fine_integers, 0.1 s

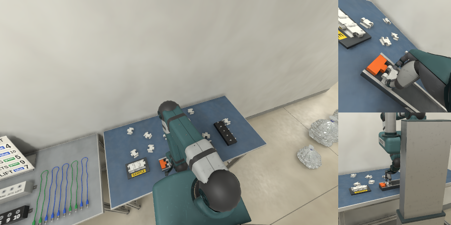R 348 93 909, 0 4 -100, 98 20 1, 23, tips 15 20 124, 15 72 125, 6 45 63. Base. Camera 14 159 1925, 60 -12 -79, -19 -98 0
34819,9272,90901,-19703,-24113,-488,2339,1531,2008,12435,1543,7243,12545,631,4452,6322,0,0,0

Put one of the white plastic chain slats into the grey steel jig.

34671,10156,90894,-19601,-23987,-658,844,1526,2781,12325,1634,6355,12398,633,4455,6315,-1,0,0
